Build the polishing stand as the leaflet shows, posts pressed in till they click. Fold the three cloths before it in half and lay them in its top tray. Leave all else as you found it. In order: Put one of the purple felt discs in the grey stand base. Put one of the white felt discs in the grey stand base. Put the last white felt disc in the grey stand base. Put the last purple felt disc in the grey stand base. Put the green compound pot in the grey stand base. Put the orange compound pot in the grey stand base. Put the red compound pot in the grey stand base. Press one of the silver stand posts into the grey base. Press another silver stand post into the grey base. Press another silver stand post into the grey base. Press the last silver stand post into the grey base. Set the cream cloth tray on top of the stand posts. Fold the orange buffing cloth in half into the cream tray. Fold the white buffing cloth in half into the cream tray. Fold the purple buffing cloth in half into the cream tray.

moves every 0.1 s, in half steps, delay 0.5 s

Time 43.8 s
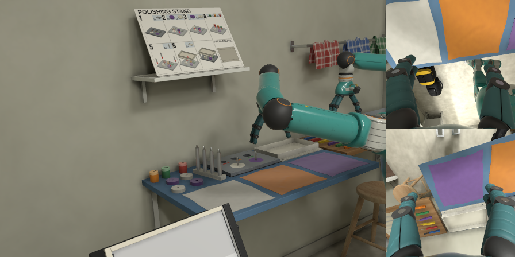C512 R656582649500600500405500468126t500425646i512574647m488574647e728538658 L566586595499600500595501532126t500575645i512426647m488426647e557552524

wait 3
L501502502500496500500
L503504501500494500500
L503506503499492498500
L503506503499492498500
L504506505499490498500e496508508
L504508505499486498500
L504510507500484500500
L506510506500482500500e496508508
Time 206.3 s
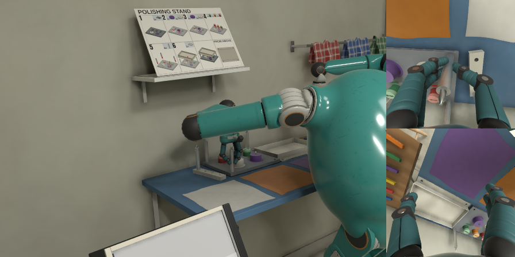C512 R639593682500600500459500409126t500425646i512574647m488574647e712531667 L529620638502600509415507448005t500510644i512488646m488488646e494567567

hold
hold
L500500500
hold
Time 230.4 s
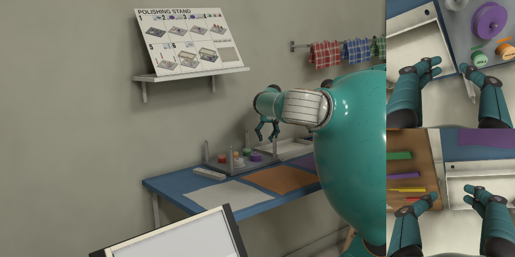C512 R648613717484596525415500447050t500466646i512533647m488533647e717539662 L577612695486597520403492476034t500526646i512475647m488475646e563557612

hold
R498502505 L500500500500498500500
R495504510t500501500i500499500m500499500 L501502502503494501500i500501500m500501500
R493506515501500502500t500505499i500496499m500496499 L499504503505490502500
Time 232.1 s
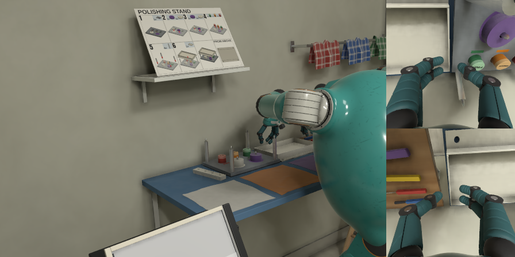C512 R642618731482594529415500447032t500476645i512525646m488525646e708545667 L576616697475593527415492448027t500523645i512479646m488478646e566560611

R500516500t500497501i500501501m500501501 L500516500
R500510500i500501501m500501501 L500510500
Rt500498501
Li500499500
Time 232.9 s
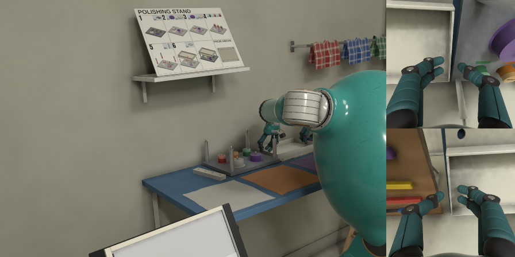C512 R642629733482594529415500447025t500479645i512521646m488521646e705551669 L576626697474592527417492445026t500522646i512480647m488479647e569565611

R500510500t500502499i500498499m500498499 L500508500t500497499i500502499m500502499
R500510500t500501500i500499500m500499500 L500508500t500499500i500501500m500501500
R500508500500502500500t500502500i500498500m500498500 L500510500t500497499i500502499m500502499
R500508500t500505499i500496499m500496499 L500510500t500495498i500504499m500504499
R500506500t500502500i500499500m500499500e498496501 L500508500t500500501i500501500m500501500
R500504500t500499500 Lt500502501
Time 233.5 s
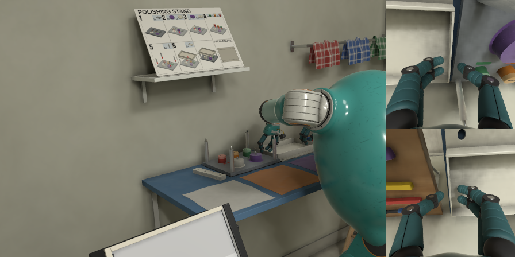C512 R642630733482594529415500447025t500479645i512521647m488521647e704551669 L576627697474592527417492445025t500521646i512479647m488479647e569565610

Ri500502501
R500500500
Lt500503501
Ri500502501
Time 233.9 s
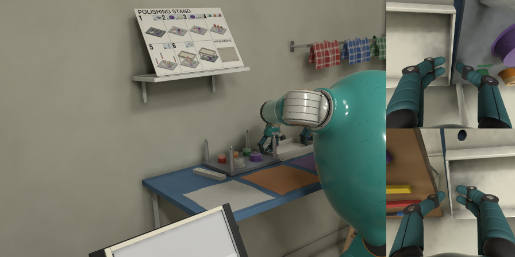C512 R642631733482594529415500448019t500482645i512518646m488518646e704552669 L576629697474592527416492446018t500518644i512482646m488482646e570566610

hold
Lt500503501
Ri500503501
Rt500504500i500496500m500496500 L498502501t500496500i500504500m500504500
hold
Rt500504500m500496500 Lt500495500m500504500
Rt500504500i500495500m500496500 Lt500495500i500504500m500504500
Rt500504500m500496500 Lt500495500i500504500m500504500
Rt500504500i500496500m500496500 Lt500495500m500504500
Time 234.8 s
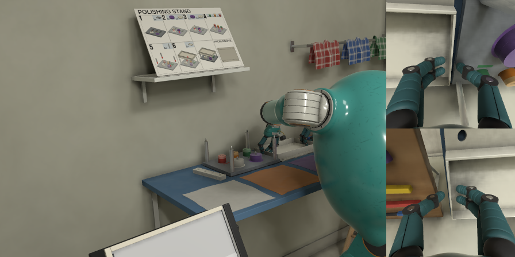C512 R642631733482594529415500448021t500480645i512518646m488518646e704551669 L576629697473592528416492446021t500519645i512482646m488482646e570566610

Rt500504500i500501500m500495500 Lt500495500i500504500m500505500
Rt500504500i500501500m500495500 Lt500495500i500504500m500505500
Rt500504500m500495500 Lt500494499i500504500m500505500
Rt500499500m500495500 Lt500494500i500499500m500499500
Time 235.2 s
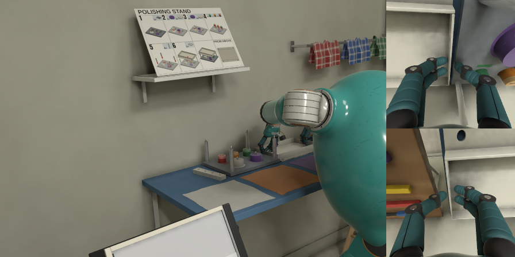C512 R642631732482594529415500448013t500485645i512514646m488514646e704551669 L576629697473592527417492445013t500516646i512486646m488486646e570566610

Rt500506497i500494498m500496498 Lt500496498i500503499m500503498
Rt500513493i500488496m500490495 Lt500489494i500509496m500509495
Rt500518491i500486494m500488493 Lt500483490i500515493m500516493
Rt500513494i500492497m500489495 Lt500482489i500516492m500516492
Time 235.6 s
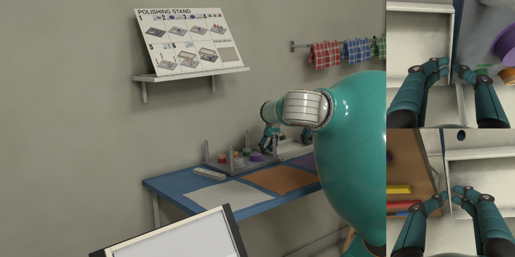C512 R642631732482594529415500448005t500489645i512513647m488509647e704551669 L576629697473592527417492445004t500511646i512489646m488490647e570566610

Rt500514493i500493497m500487494 Lt500484491i500513494m500513494
Rt500511495i500495498m500489495 Lt500482490i500514493m500514493
Li500514494
Rt500513493i500494497m500488494
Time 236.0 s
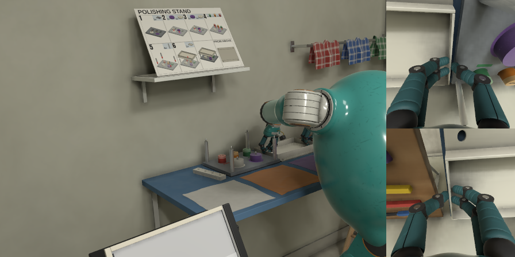C512 R642632733482594529415500448000t500491644i512509645m488507646e704551669 L576629697473592527417492445000t500508645i512491646m488491646e570566610

Rt500515492i500492496m500486493 Lm500514494
R500498500t500512494i500494498m500489495 L500498500
R500492500t500514493i500493497m500487494 L500494500
R500486500t500516492i500491496m500486493 L500486500t500484491i500513494m500513494
R500478500t500517491m500485492 L500478500t500488494i500509496m500510496
R500472500i500490495m500484492 L500472500
R500464500t500517491 L500464500i500510496
R500462500 L500460500t500485492i500512494m500512494
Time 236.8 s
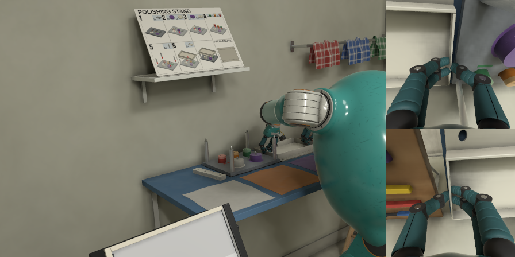C512 R642632733482594529415500448000t500492644i512507645m488507646e704551669 L576629697474593527416492446000t500507644i512492646m488493646e569566610

R500462500 L499462498t500483491i500513494m500514494
R500462500 L502464499498500501500t500482490i500514493m500515493
R500462500 L500462500
R500464500 L500462500
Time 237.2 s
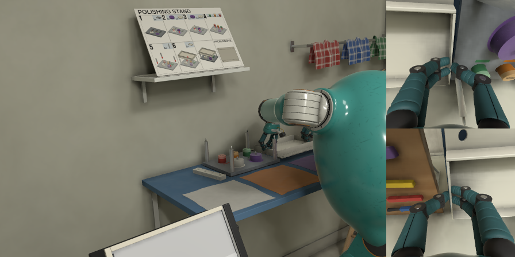C512 R642626733482594529415500448000t500492644i512507644m488507646e705550669 L576624697474592528416492446000t500507645i512492646m488493646e568565611

R500462500 L500462500
R500460500 L500460500
R500462500 L500462500
R500462500 L500462500
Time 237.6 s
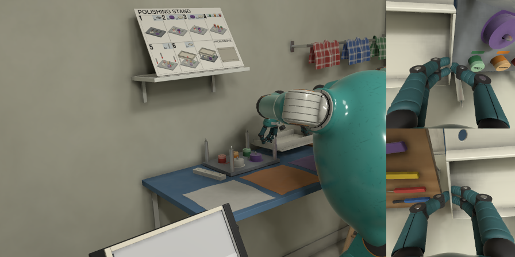C512 R642618733482594529415500448000t500492644i512507644m488507646e706546668 L576616697473593527416492446000t500507645i512492646m488493646e566560611

R500462500 L499462498
R500464500 L499462498
R500464500 L500464500
R502466499 L500468500
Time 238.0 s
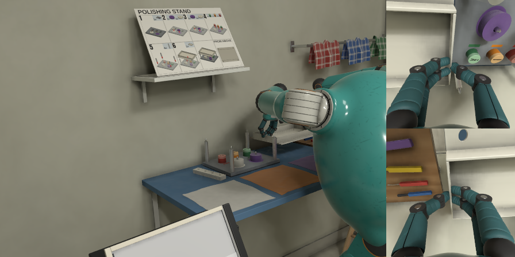C512 R642610733482594529415500448000t500493644i512507644m488507646e707543667 L576607697474593527416492446000t500507644i512492645m488493646e566556612

R502472499 L500472500
R500478500 L500478500
R500486500 L500486500
R500492500 L500492500
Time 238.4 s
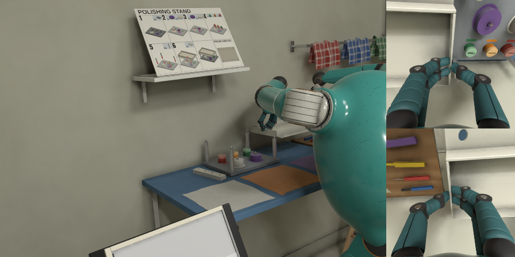C512 R642601733482594529415500448000t500493644i512507644m488507646e707540667 L576598697474593527416492446000t500507645i512492645m488493646e566551612

Re501492497
hold
hold
hold
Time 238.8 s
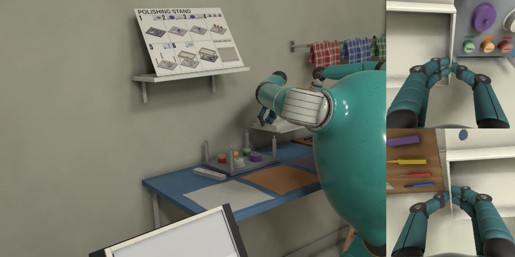C512 R642597733482594529415500448000t500493644i512507644m488507646e708539666 L576594697474593527416492446000t500507644i512492645m488493646e566548612

R497500497 L494498496
R491500492 L489500493
R482500489503500501500t500516492i500489495m500483491 L481500487
R476498485 L475500483503500501500
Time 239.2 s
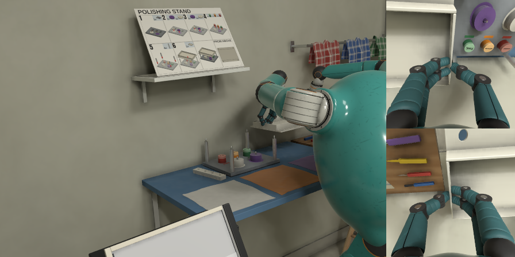C512 R642596733482594529415500448000t500493644i512507644m488507646e708538666 L576593697474593527416492446000t500507644i512492645m488493646e566548612

R470498479 L470500479
R464498476503500501500 L464500476
R464500476 L463498477501500502500
R464500476 L463498477
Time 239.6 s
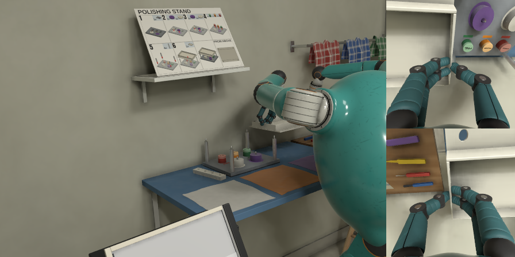C512 R640596731482594530415500448000t500493644i512507644m488507646e707538667 L574593696473592527416492446000t500507644i512492645m488493646e562548611

R464498474 L462500475
R462498475 L462500475
R463498477 L462498475
R464498476e480494505 L463500477
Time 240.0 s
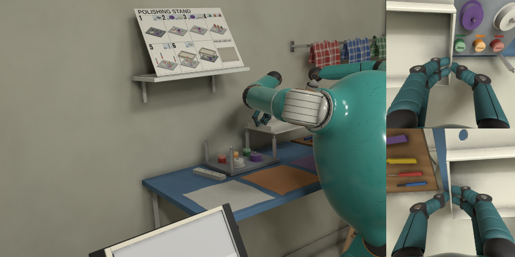C512 R633596727481593531415500448000t500493644i512507644m488507646e706538667 L568593692473592529416492446000t500507644i512492645m488493646e553550609

R464500476 L464500476
R464500474 L463498477
R464502474 L462502475
R464498476 L463498477
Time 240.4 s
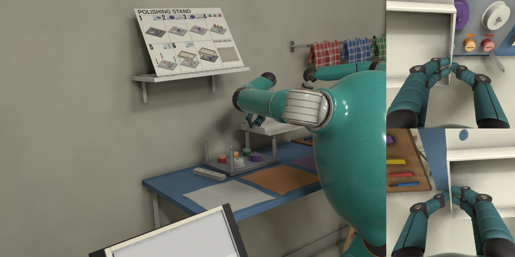C512 R625596722481593531415500448000t500493644i512507644m488507646e702538669 L559593687472592529416492446000t500507644i512492645m488493646e543551605

R464498476 L464498476
R464498474 L462500475
R464498474 L462498475
R464498476 L463498477
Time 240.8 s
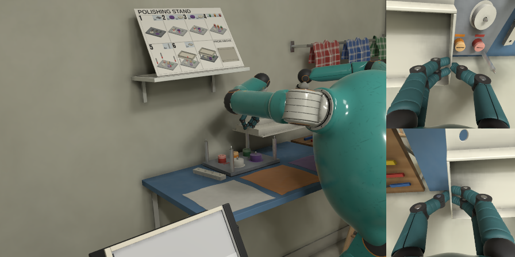C512 R617597717481593531415500448000t500493644i512507644m488507646e697538670 L551594682472592529416492446000t500507644i512492645m488493646e534552601

R463498477 L463500477500498500500
R463498477e472496503 L463500477
R464500476e472496503 L462500475
R464500474e469496502 L463498477
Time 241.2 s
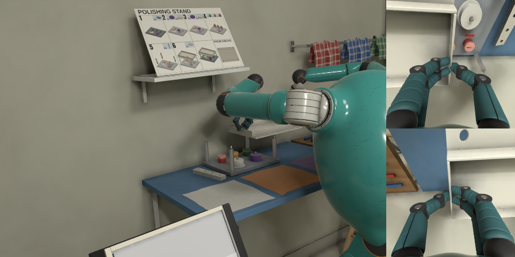C512 R609597712481593531415500448000t500493644i512507644m488507646e692538671 L543593676472592529416492446000t500507644i512492645m488493646e527553596

R464498474 L463498477
R464498476 L463496477
R464502474 L464502474
R463498477 L462500475
